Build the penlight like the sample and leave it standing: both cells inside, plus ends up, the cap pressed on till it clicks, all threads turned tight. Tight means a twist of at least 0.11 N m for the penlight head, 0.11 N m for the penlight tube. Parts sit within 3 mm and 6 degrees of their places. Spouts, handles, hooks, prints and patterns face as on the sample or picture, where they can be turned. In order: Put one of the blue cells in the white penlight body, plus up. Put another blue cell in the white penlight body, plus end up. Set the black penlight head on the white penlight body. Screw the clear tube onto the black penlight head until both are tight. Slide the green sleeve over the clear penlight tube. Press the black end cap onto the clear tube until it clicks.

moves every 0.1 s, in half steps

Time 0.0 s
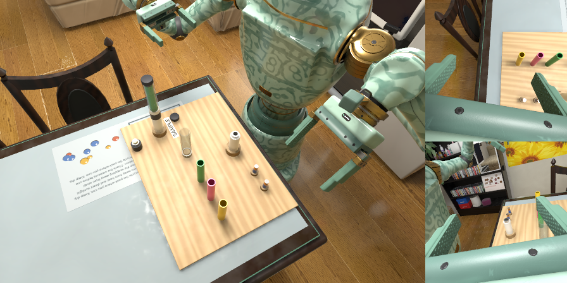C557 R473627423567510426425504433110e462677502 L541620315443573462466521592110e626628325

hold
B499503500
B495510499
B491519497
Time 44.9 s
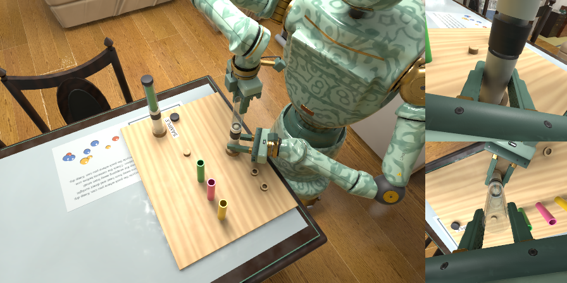C557 R516651377500600500538500407033e486600443 L511696378404513523523500597033e630693334

R501502502500588500500
R500502500500602500500
R500502500502604499500
R500502500502604499500e495518494
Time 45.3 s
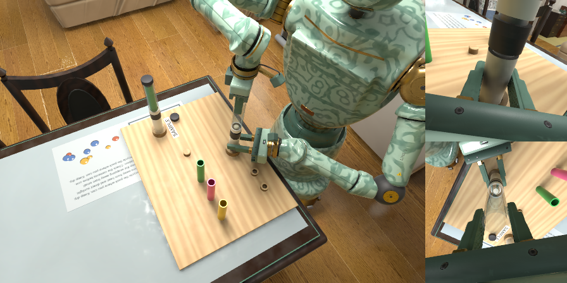C557 R516652377500600500464500407033e486601443 L511696378404513523523500597033e630693334

R501502502500606500500
R501502502500606500500
R501502502502604499500
R500502500502604499500
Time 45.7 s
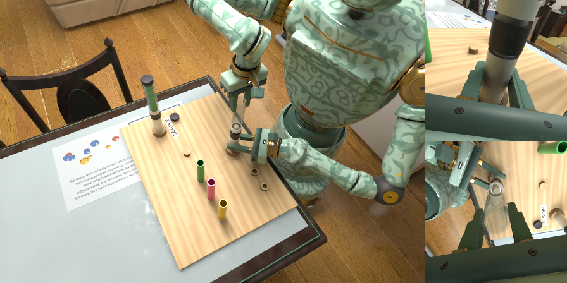C557 R516652377500600500408500461033e485604442 L511696378404513523523500597033e629694333

R501502502502604499500
R501502502500604500500
R501502502500606500500
R500502500502606499500
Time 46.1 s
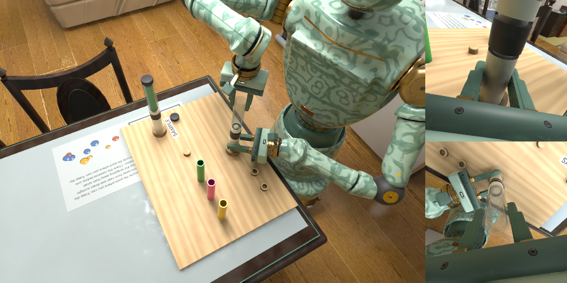C557 R516652377499600500408499539033e484607442 L511696378404513523523500597033e629694333

R500502500502604499500e494528495
R501502502500604500500
R501502502500606500500
R500502500500606500500
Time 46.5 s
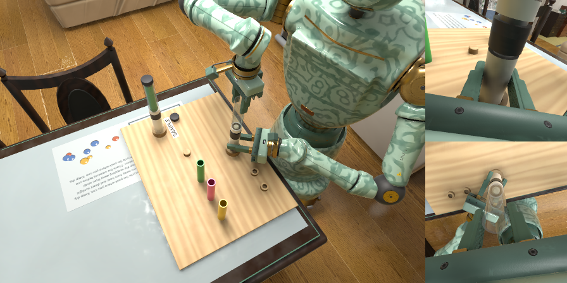C557 R517652377499600500464500593033e483612440 L511696378404513523523500597033e629693334

R500502500502604499500
R500502500499604498500
R500502500500606500500
R500502500500606500500
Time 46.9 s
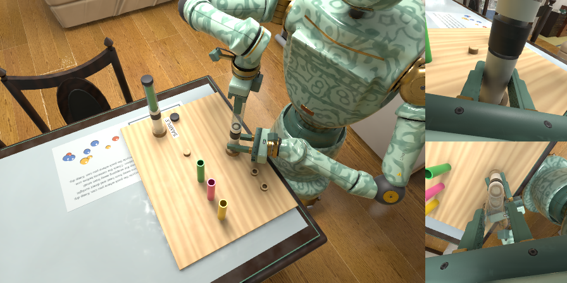C557 R516652377499600500542500591033e483616439 L511696378404513523523500597033e629693334

R500502500500604500500
R500502500499606498500
R500502500499606498500
R500502500500604500500
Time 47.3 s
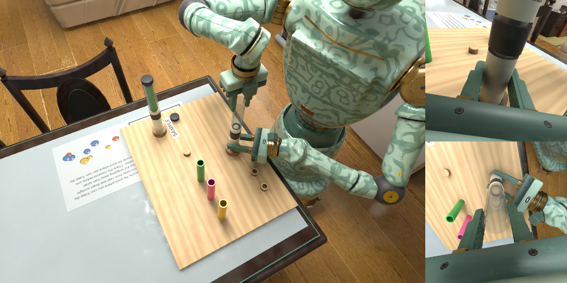C557 R516652377500600500594500533033e483621437 L511696378404513523523500597033e629693334

R500502500500596500500e502530489
R500502500500560500500
R500502500500522500500
hold
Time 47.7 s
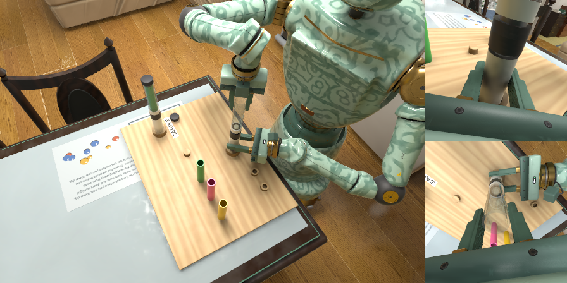C557 R516652377500600501599500487033e483624435 L511696378404513523523500597033e629693334

hold
R500502500500490500510
R500502500500476500509
R500500500499444498500
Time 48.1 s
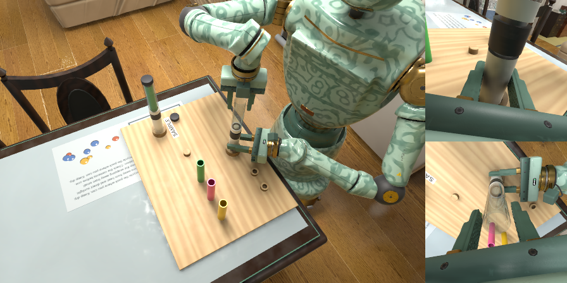C557 R516652377500600501600500495043e483624436 L511696378404513523523500597033e629693334

R501498502499412498500
R501498502498400501500
R501498502498398501500
R500498500500398500500
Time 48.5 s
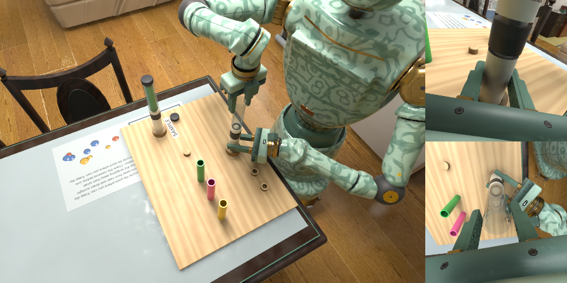C557 R516652377500600500579500562042e483619438 L511696378404513523523500597033e629693334

R500498500500398500500
R500498500500398500500
R501500502498398501500
R501500502498398501500
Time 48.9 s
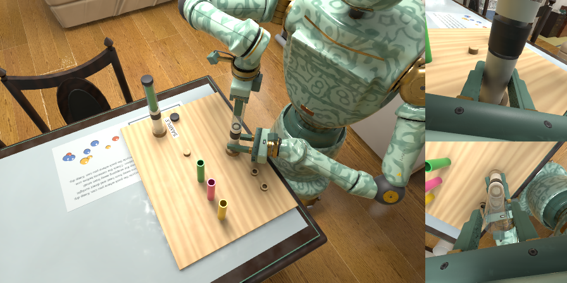C557 R516652377500600500513500599042e483614440 L511696378404513523523500597033e629693334

R500498500500398500500
R500498500500398500500e501490504
R500498500499398498500
R502498499499398498500
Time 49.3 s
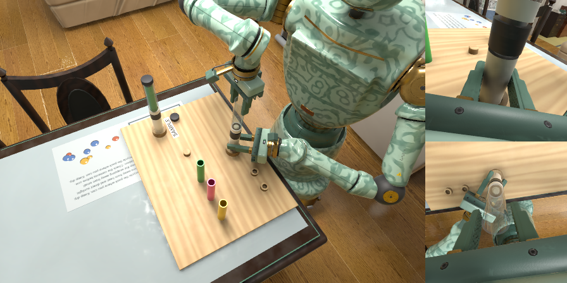C557 R516652377500600500447499585042e483611441 L511696378404513523523500597033e630693334

R503498500498398501500
R501500502498398501500
R500498500500398500500
R500498500500398500500
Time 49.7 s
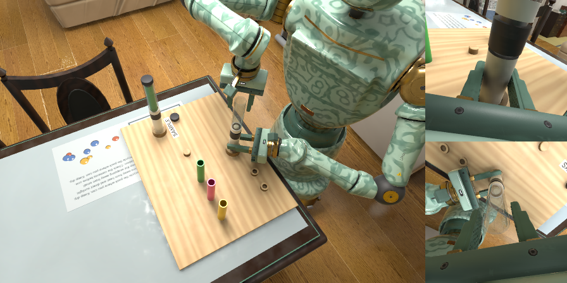C557 R516652377500600500401500514042e484607442 L511696378404513523523500597033e630693334

R501498502498398501500
R501500502500398500500
R500498500500398500500
R500500500500396500500
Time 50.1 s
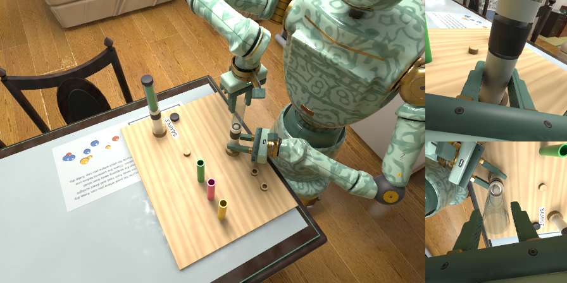C557 R516652377500600501420500440042e485603442 L511696378404513523523500597033e629693334

R501498502498396501500
R501498502500398500500
R500498500500400500500
R500500500500398500500
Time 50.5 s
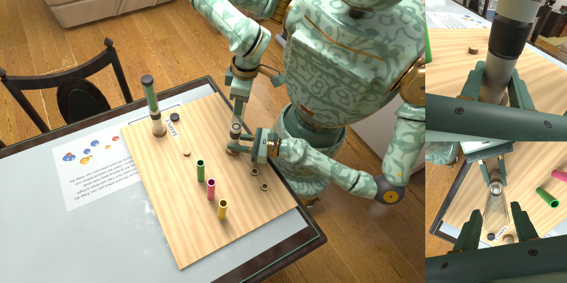C557 R516652377500600500485500401042e486601443 L511696378404513523523500597033e630693334

R501500502500398500500
R503498500500398500500
R502498499500404500500
R500498500500440500500
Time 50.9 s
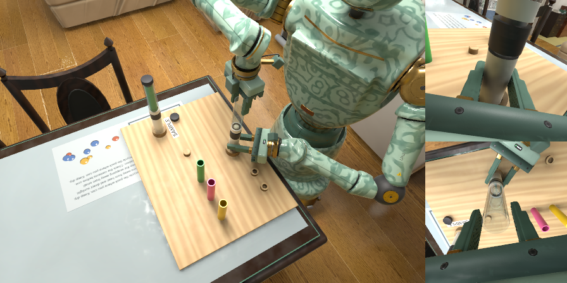C557 R516652377500600500558501418042e487599443 L511696378404513523523500597033e630693334

R500500500500480500500
hold
hold
R501500502500510500487
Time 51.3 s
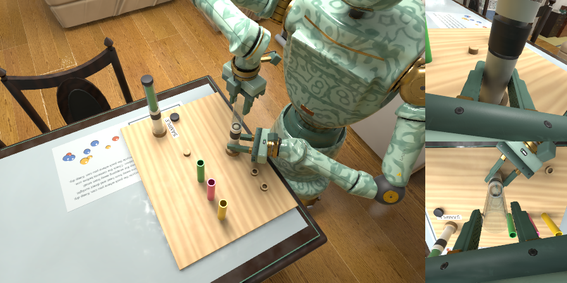C557 R516652377500600501565500424042e487598443 L511696378404513523523500597033e630693334

R501500502500524500500
R501500502500558500500
R501500502500590500500
R500500500500606500500
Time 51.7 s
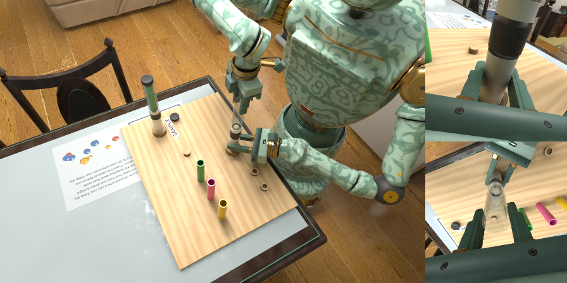C557 R516652377500600500528500404033e486599443 L511696378404513523523500597033e630693334

R500500500500608500500e494516495
R501500502500608500500
R501500502500608500500
R501500502502610499500
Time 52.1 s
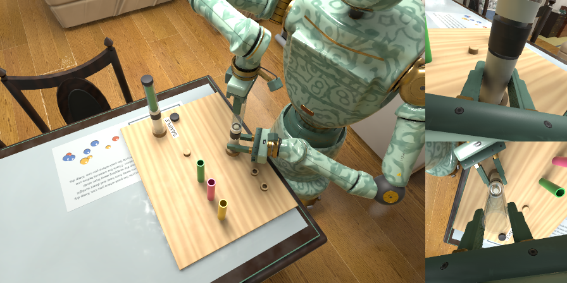C557 R516652377499600500449500414033e485602443 L511696378404513523523500597033e630693334

R500500500502610499500
R501500502500608500500
R501500502500608500500
R500500500499608498500
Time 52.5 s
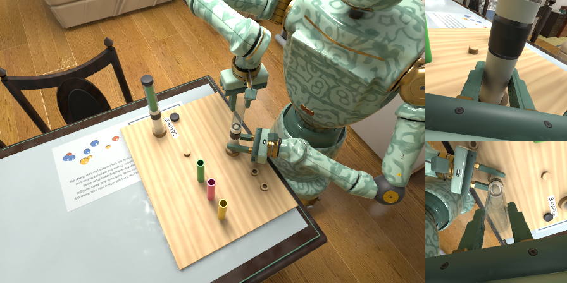C557 R516652377499600500402499480033e485605442 L511696378404513523523500597033e629693334

R500500500500608500500
R500500500502610499500
R501500502500608500500e495524494
R501500502500608500500
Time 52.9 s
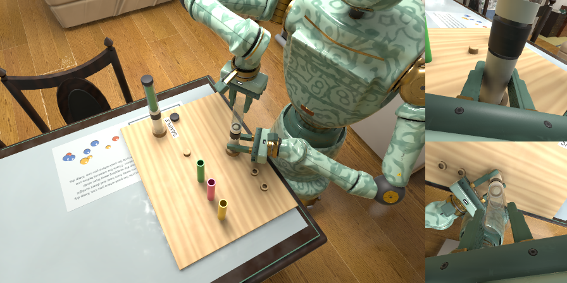C557 R516652377499600500419499559033e484609441 L511696378404513523523500597033e629693334

R500500500500610500500
R500500500502610499500
R500500500499608498500
R501502502500608500500
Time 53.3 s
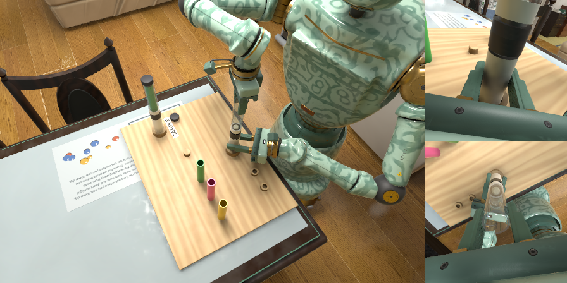C557 R516652377500600500489500599033e483613440 L511696378404513523523500597033e629693334

R501502502500608500500
R500502500500608500500
R500502500500608497500
R500502500499608498500
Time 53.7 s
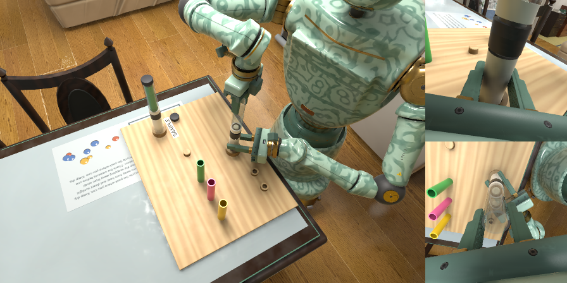C557 R516652377500600500565500576033e483617438 L511696378404513523523500597033e629693334

R500502500500608500500
R500502500500608500500e500532490
R500502500500602500500
R500502500500564500500
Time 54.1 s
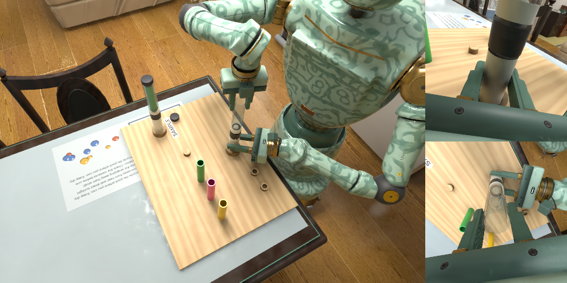C557 R516652377499600500599500514033e483623436 L511696378404513523523500597033e629693334

hold
hold
hold
R501502502499490498510
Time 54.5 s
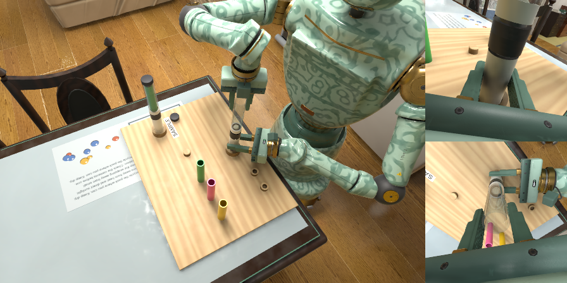C557 R516652377500600501600500495033e483624436 L511696378404513523523500597033e629693334

R501500502499476498509
R498500501498442501500
R500498500498408501500
R501498502500392500500
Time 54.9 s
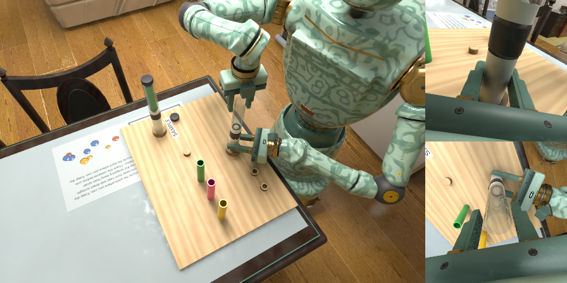C557 R516653377500600500596500527042e483621437 L511696378404513523523500597033e630693334

R500498500500390500500
R500498500500392500500
R501498502500392500500
R501498502497392500500
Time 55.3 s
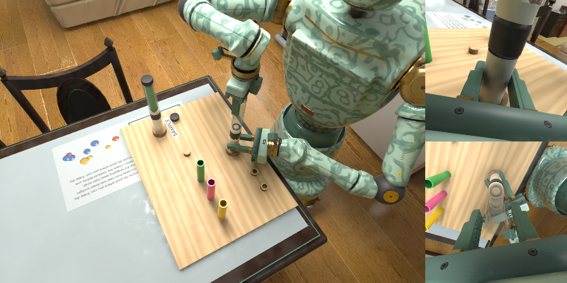C557 R516652377500600501535499594042e483615439 L511696378404513523523500597033e630693334

R500500500497392500500
R500500500500392500500e502484503
R502498499500392500500
R502498499498392501500
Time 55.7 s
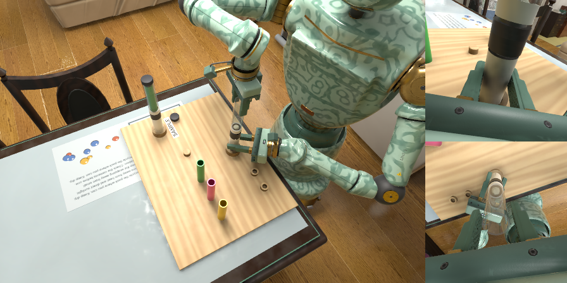C557 R516653377500600500455500589042e483611441 L511696378404513523523500597033e630693334

R501498502498392501500
R501498502500392500500
R500498500500392500500
R500498500500392500500
